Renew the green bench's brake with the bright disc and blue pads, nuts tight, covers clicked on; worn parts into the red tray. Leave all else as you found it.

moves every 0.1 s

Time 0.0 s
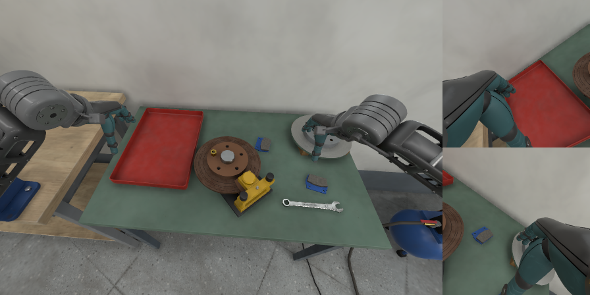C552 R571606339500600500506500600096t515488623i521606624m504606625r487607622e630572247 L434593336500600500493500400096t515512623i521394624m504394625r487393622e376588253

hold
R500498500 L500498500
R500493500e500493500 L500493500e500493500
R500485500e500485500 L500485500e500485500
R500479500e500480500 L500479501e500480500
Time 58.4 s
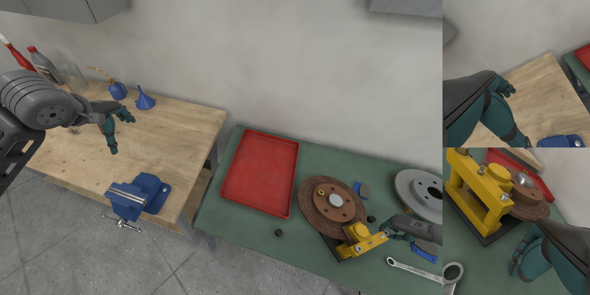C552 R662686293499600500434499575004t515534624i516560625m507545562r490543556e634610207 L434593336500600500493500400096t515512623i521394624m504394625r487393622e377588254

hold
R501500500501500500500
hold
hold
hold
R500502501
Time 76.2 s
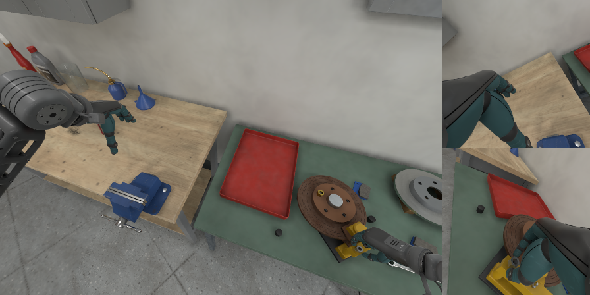C552 R615662276499600501446499584011t515528624i515565625m506544574r490540566e630605168 L434593336500600500493500400096t515512623i521394624m504394625r487393622e377588254

Rt500505500i500496500
R500500499t500505500i500496500
R500500499500500500500t501500500i500496500
R500500500t500503499i500498499
Rt501509497i501491497m500500498r500500498
Rt502516495i503486495m500500497r500500497
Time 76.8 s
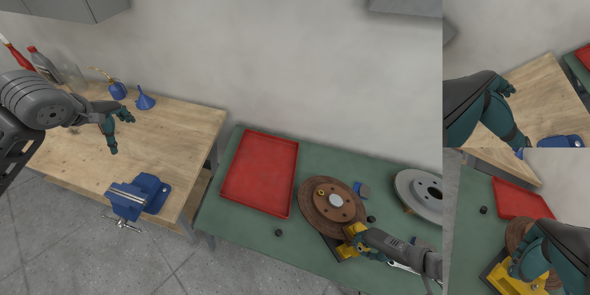C552 R615662276499600501444499583005t515533624i515561625m506544574r490540566e630605168 L434593336500600500493500400096t515512623i521394624m504394625r487393622e377588254

Rt502517494i503484494m500500497r500500497
Rm500500497r500500497
Ri502484494m500500497r500500497
Rm500500497r500500497
Rm500500497r500500497
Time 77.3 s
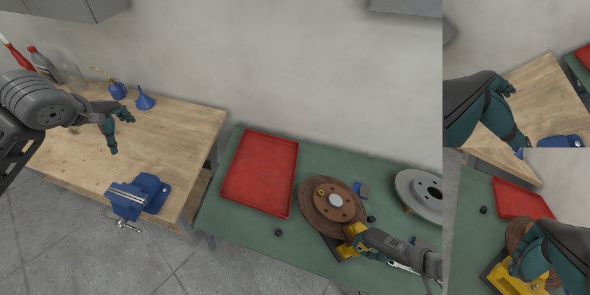C552 R615662276499600501444499583003t515534624i516560625m506544569r490540561e630605168 L434593336500600500493500400096t515512623i521394624m504394625r487393622e377588254

R500500500500496500500
R500500500500479499500m500500497r500501497
R500500500500460499500
R500500500500451500500m500500497
R500500500500451500500m500500497r500501499
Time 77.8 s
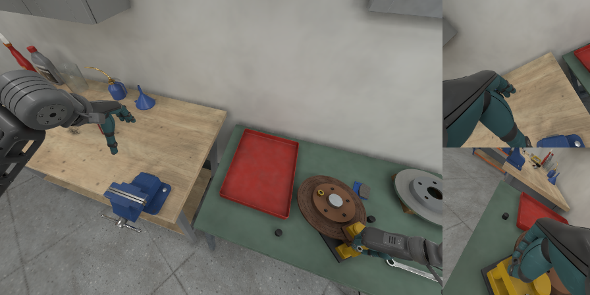C552 R615662276500600501411499546003t515534624i516560625m507544565r490541557e636601179 L434593336500600500493500400096t515512623i521394624m504394625r487393622e376588254

R500500500500456500500
R500499500500461500500
R501499499500463499500e503500533
R501500500500462499500
R500501500499461500500
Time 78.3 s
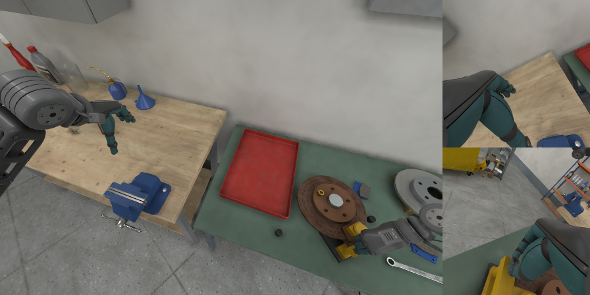C552 R615662275499600501404500472003t514534624i516560625m507544563r490542556e640597199 L434593336500600500493500400096t515512623i521394624m504394625r487393622e377588254

R500499500499472500500
R499497500500488499500
R500498499
hold
hold
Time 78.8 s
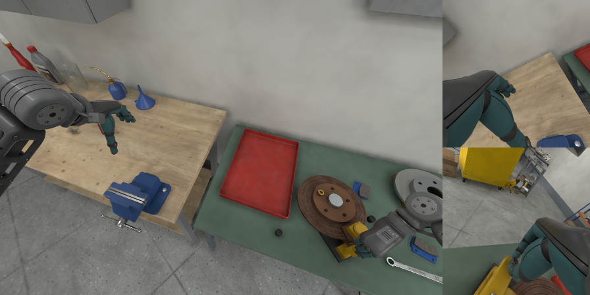C552 R615661275500600501415500448003t515534624i516560625m507544563r490542556e639600204 L434593336500600500493500400096t515512623i521394624m504394625r487393622e377588254

hold
R499493500500501500500
R496487500500503500500
R486489501500511500500
R476495501500520501500
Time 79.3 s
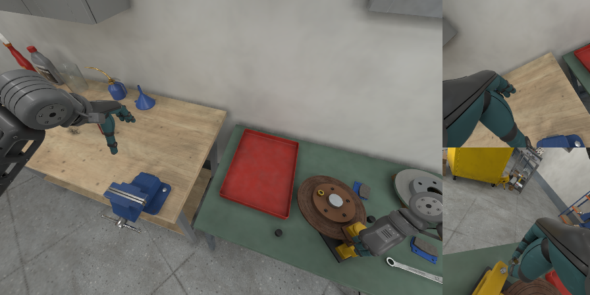C552 R611657276500600501409500459003t515534624i516560625m507544563r490542556e640598203 L434593336500600500493500400096t515512623i521394624m504394625r487393622e376588254

R471497501500527501500
R472498501500530500500
R476498502500531500500e502492478
R479499501500531501500
R482504501501531501500
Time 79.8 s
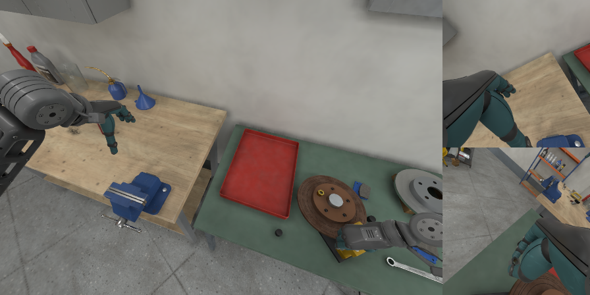C552 R598656276500600500401500514003t515534624i516560625m507544563r490542556e641594192 L434593336500600500493500400096t515512623i521394624m504394625r487393622e377588254

R484512501501531500500
R488524500500530500500
R492536500500530501500
R496545500501529501500
R498549500501526500500
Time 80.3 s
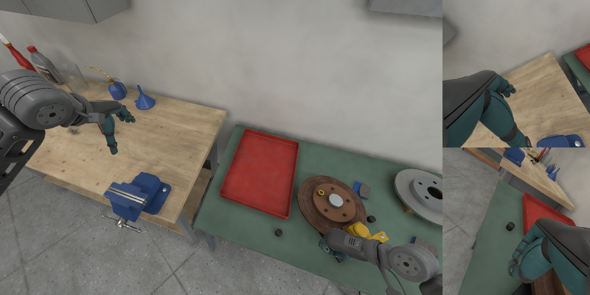C552 R593674276499600501424499564003t515534624i516560625m507544563r490542556e635603180 L434593336500600500493500400096t515512623i521394624m504394625r487393622e377588254

R500545500500519500500
R500535500500511500500
R500519500500505500500
hold
hold
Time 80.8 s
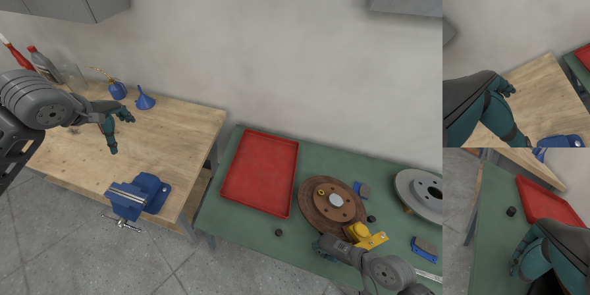C552 R593686276499600500434499575003t515534624i516560625m507544563r490542556e631610177 L434593336500600500493500400096t515512623i521394624m504394625r487393622e377588254

hold
hold
R500502500
R500504500
R500505500
R500506500
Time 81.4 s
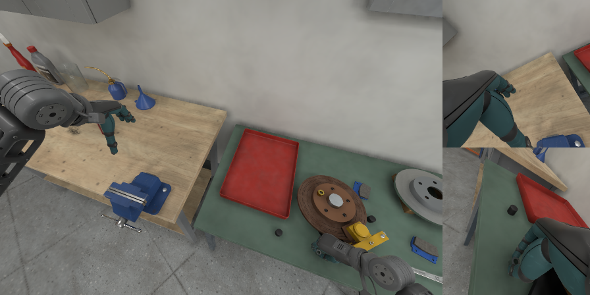C552 R593688276499600500434499575003t515534624i516560625m507544563r490542556e630611177 L434593336500600500493500400096t515512623i521394624m504394625r487393622e377588254

R500505500
R500505500
R500500500
hold
hold
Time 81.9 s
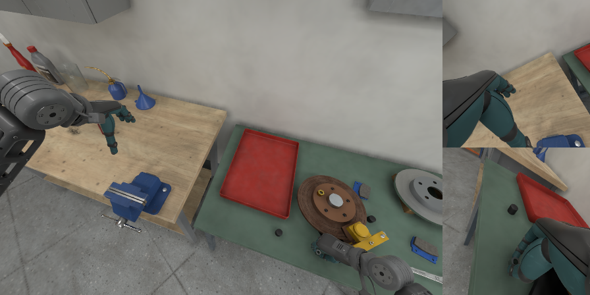C552 R593688276499600500434499575003t515533624i516560625m507544563r490542556e630611177 L434593336500600500493500400096t515512623i521394624m504394625r487393622e377588254

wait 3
Rt501508498i501492498
Rt500499500i500499500
Rt500498500i500502500
Rt500496500i500504500
Rt500492500i500509500m500500502r500499502
Rt500491500i499510500m500497504r500499505
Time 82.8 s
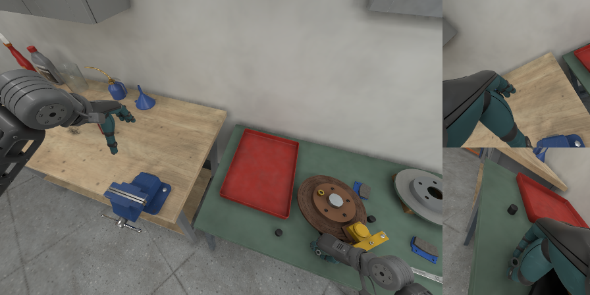C552 R593688276499600500434499575013t515527624i516566625m507544564r490542557e630611177 L434593336500600500493500400096t515512623i521394624m504394625r487393622e377588254

Rt500492500i499509500m500499508r500498506
Rt500495500i499507500m500500508r500499506
Rt500499500r500499505
Rt501505500i501499500m499501504
Rt501512499i501490499m500501500r500501500
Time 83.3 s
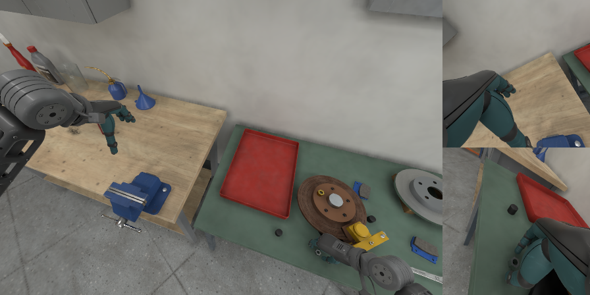C552 R593688276499600500434499575019t515524624i515573625m506543574r490540565e630611177 L434593336500600500493500400096t515512623i521394624m504394625r487393622e377588254

Rt501517497i502483497m500500497r500500497
Rt501515496i502484497r500500497
R500493499t499492501i499505501m500500502r500500502
R500480499501501499500t499487502i498509502m500500502
R500467501501505499500t499486502i498510502m500500502
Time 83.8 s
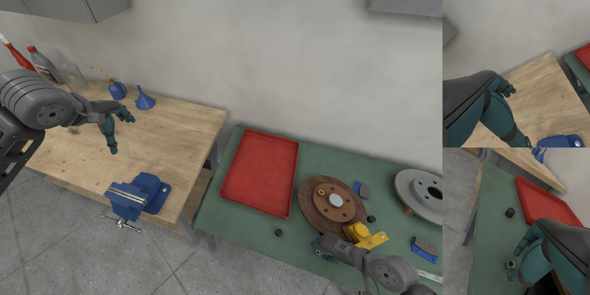C552 R593683276500600501435499576017t515525624i515570625m507543573r490540566e631609176 L434593336500600500493500400096t515512623i521394624m504394625r487393622e377588254

R501457505500512500500t500495501i500503501m500500502
R502458515500519501500t501500500
R505469531500525500500t500502500
R507477543500529500500t500506499i500495499
R507481549500530500500t501510498i501490498m500500498r500500498e487533534
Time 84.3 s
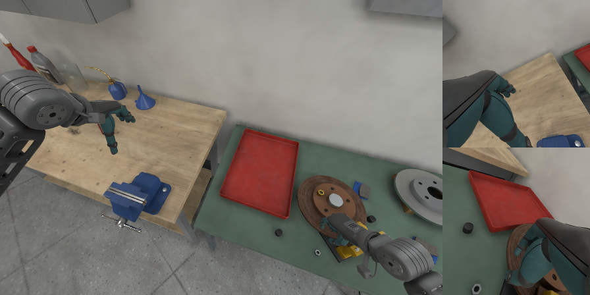C552 R595665291500600501472499596016t515525624i515568625m507543574r490540566e630613179 L434593336500600500493500400096t515512623i521394624m504394625r487393622e377588254

R508484549500529500500t500503499i500496499m499500500r500499500
R508485549501528500500t501506499i501493499m500500498r500500499
R508485549501527500500t499496501i499504501m500500501r500500501
R508484548501526500500
R506489542501522500500
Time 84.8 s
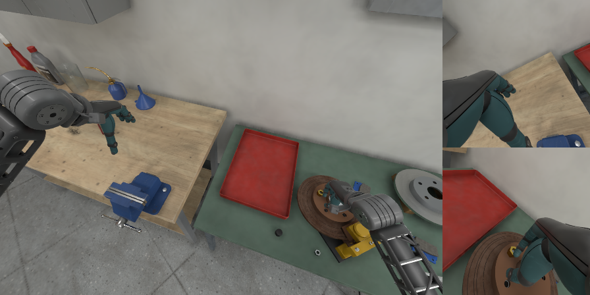C552 R599657317500600501522499597013t515526624i515567625m506543574r490540566e620628204 L434593336500600500493500400096t515512623i521394624m504394625r487393622e377588254

R504498530500515500500
R502504516500508499500
R501503506
R500501501500501500500
hold
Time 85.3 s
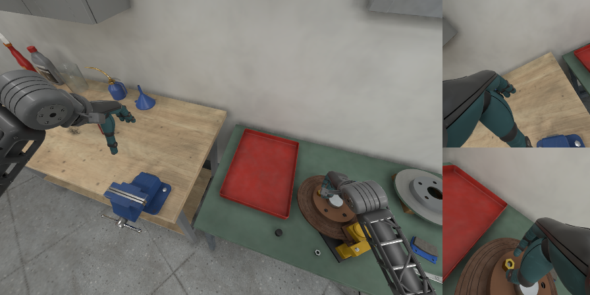C552 R600657324500600501533499594015t515525624i515568625m506543574r490540566e615630214 L434593336500600500493500400096t515512623i521394624m504394625r487393622e377588254

hold
R504508503
R507515505
R505518505
R503517502
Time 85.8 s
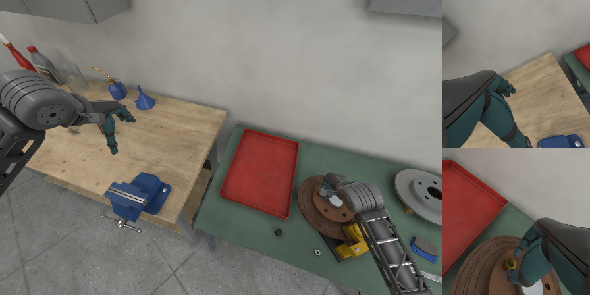C552 R602664325500600501533499594015t515525624i515568625m506543574r490540566e614631214 L434593336500600500493500400096t515512623i521394624m504394625r487393622e377588254

R508511498
R514504493
R509501488
R497500485
R479500494
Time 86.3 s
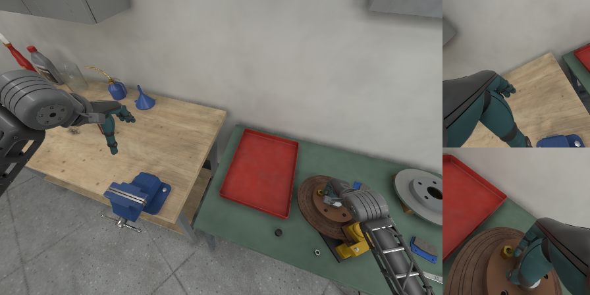C552 R604666320500600501533499594015t515525624i515568625m506543574r490540566e616631209 L434593336500600500493500400096t515512623i521394624m504394625r487393622e376588254

R470500509
R479499526
R495501532i502490499
R521500516
R533499495i500499500
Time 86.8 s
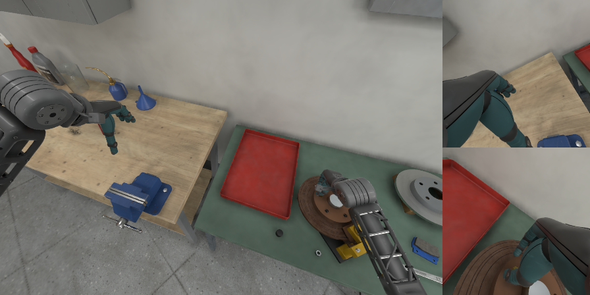C552 R603665330499600501533499594018t523522625i515567625m506543574r490540566e612632218 L434593336500600500493500400096t515512623i521394624m504394625r487393622e377588253

R520500475
R503500468t490506500
R480499484t496505500
R468500505t499502500
R479500525
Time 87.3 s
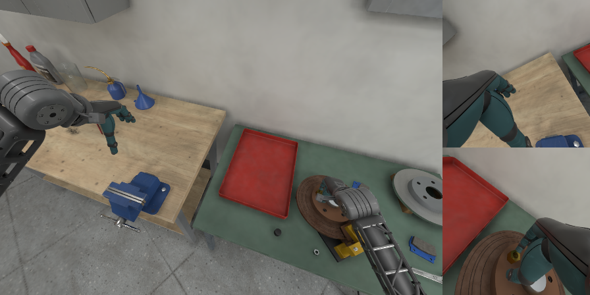C552 R598665324500600501534499594017t514526625i514575626m506543574r490540566e613633211 L435593336500600500493500400096t515512623i521394624m504394625r487393622e376588254

R496501531t501499500i502490499
R521499516
R533499495i500499500
R520501476500500500500
R503500468t492505499e512497470
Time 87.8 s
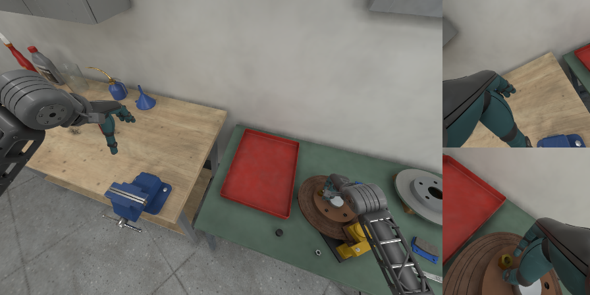C552 R606665324500600501533499594017t517524625i515568626m506543574r490540566e614631213 L434593336500600500493500400096t515512623i521394624m504394625r487393622e376588254

R480499483t495505499
R468500505t498502500
R478500525t498500500
R496501531i502490499
R522500516
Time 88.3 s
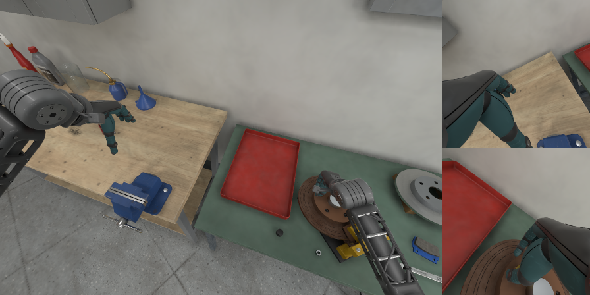C552 R600665330499600501533499594015t515525624i515568626m506543574r490540566e611632217 L434593336500600500493500400096t515512623i521394624m504394625r487393622e377588254

R533499495i500499500
R520500476
R503500468t493506500
R479500483t496505499
R468501505t499501500
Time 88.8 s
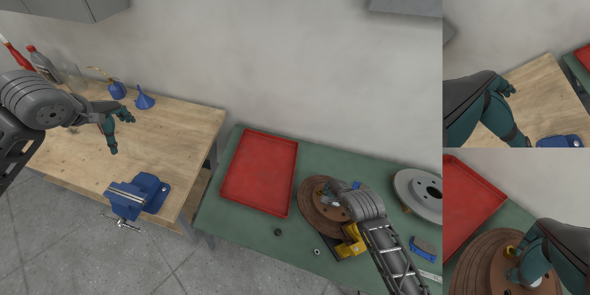C552 R602665321501600501534499594017t516526625i514574626m506543574r490540566e614631210 L435593336500600500493500400096t515512623i521394624m504394625r487393622e376588254

R479500525i501498499
R496501531i502490498
R521500516
R532499495i500499500
R520500476t496502499
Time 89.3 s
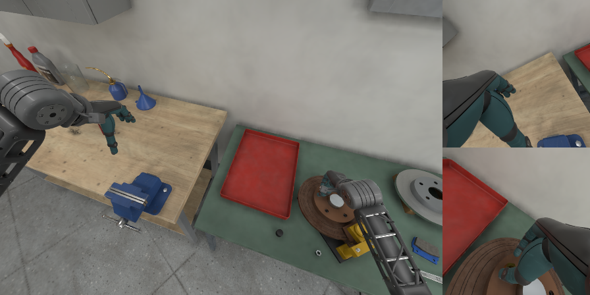C552 R605665327499600501533500594020t524520625i515568625m506543574r490540566e613631216 L434593336500600500493500400096t515512623i521394624m504394625r487393622e377588254

R503500468t492505499
R480500483t494505499
R468500505t498501500
R478500525i501498500
R495501531i502490499
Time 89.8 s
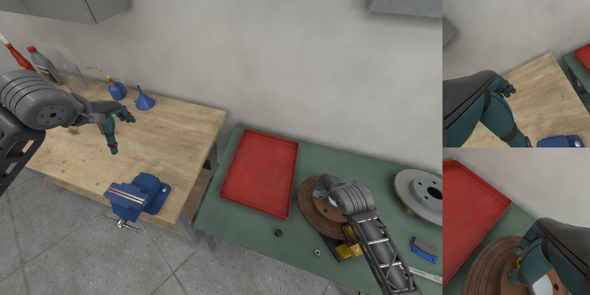C552 R598665327499600501533499594015t515526624i515569626m506543574r490540566e612633214 L434593336500600500493500400096t515512623i521394624m504394625r487393622e377588254

R522500516e507492512
R534499495i500499500
R521500475
R503500468t491505499
R479500484t495504499
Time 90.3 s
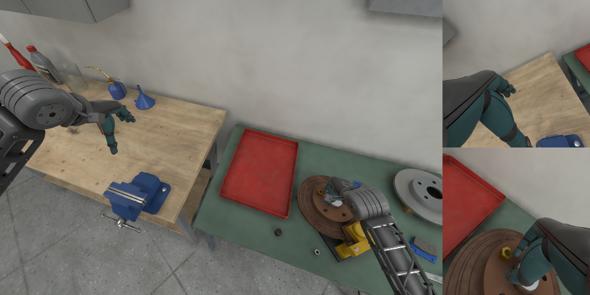C552 R604665321500600501533499594015t516525624i515568626m506543574r490540566e616630210 L435593336500600500493500400096t515512623i521394624m504394625r487393622e376588254

R468501505t499501500
R478500525
R496501531i502490499
R522499516
R533499495i500499500
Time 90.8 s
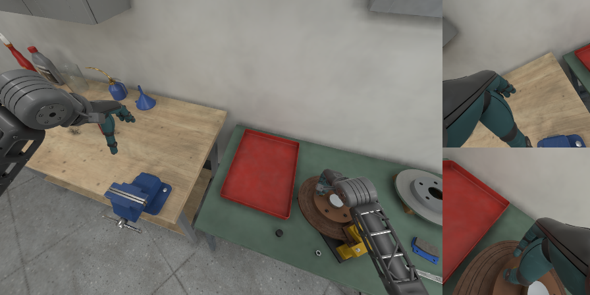C552 R603665330499600501533500594017t524523625i515567626m506543574r490540566e612631218 L434592336500600500493500400096t515512623i521394624m504394625r487393622e377588253

R520500475
R503500467t491505499i500501500
R481500483t494505499
R468501505t498501500
R478500525
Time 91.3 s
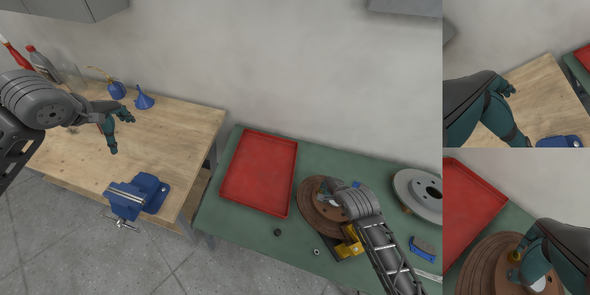C552 R598664324500600501533499594018t515526624i514575626m506543574r490540566e613632211 L435593336500600500493500400096t515512623i521394624m504394625r487393622e376588254

R496501531i502490499
R522499516
R533499495i500499500
R520500476t496502499
R503500468
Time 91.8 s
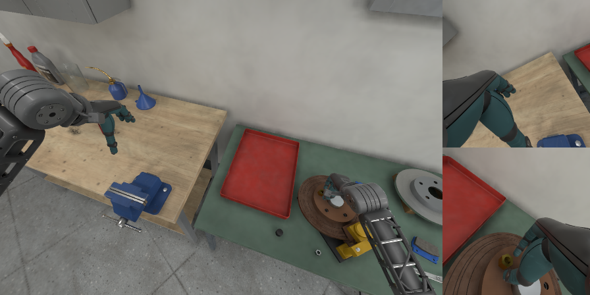C552 R606665324500600501533499594016t516524625i515568626m506543574r490540566e615631214 L434593336500600500493500400096t515512623i521394624m504394625r487393622e376588254

R480499483t496504499
R468500505t499501500
R478500525
R496501531i502490498
R522500516i500496499e507492512
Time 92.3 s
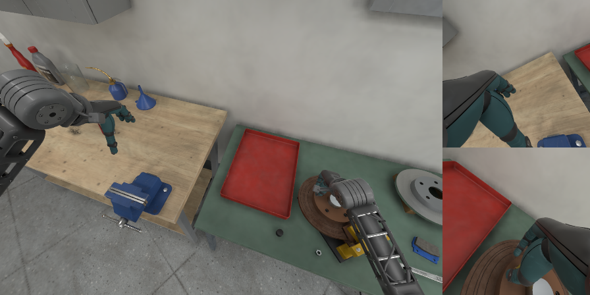C552 R600665330499600501533499594015t515526625i515568625m506543574r490540566e611632218 L434592336500600500493500400096t515512623i521394624m504394625r487393622e377588254

R533499495i500499500
R520500476
R503500468
R480500483t496504499
R468501505
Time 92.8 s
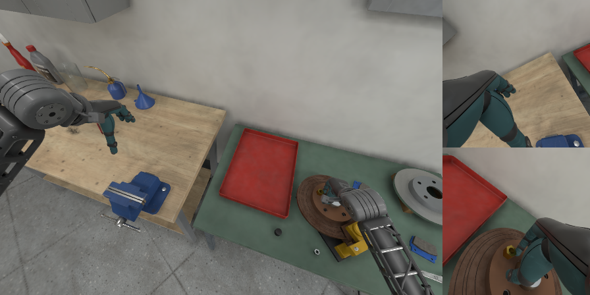C552 R602664321501600501534499594017t514526624i514573626m506543574r490540566e615631210 L435593336500600500493500400096t515512623i521394624m504394625r487393622e376588254

R478500525t500501500
R496501531t501500500i502490499
R522499516
R532499497i500499500
R515500487
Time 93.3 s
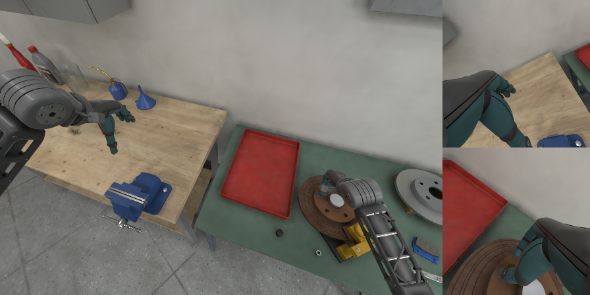C552 R605664328499600501533500594020t526520625i515567626m506543574r490540566e614631217 L434592336500600500493500400096t515512623i521394624m504394625r487393622e377588254

R497500486t490504500
R491499493t492507499i500501500
R493500498t496504499
Rt498501500
Rt501499500
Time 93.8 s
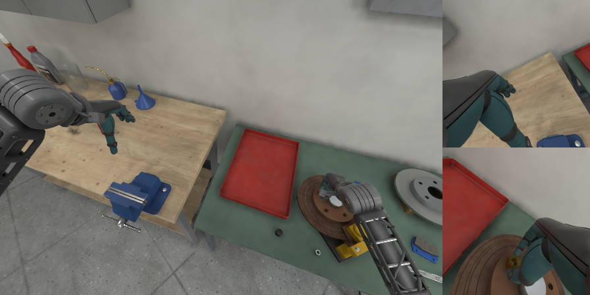C552 R602664326500600501533499594014t514527624i515568626m506543574r490540566e614631214 L434592336500600500493500400096t515512623i521394624m504394625r487393622e377588254

R502500499t501499500
R508500497
R513500494
R509500488
R497499485
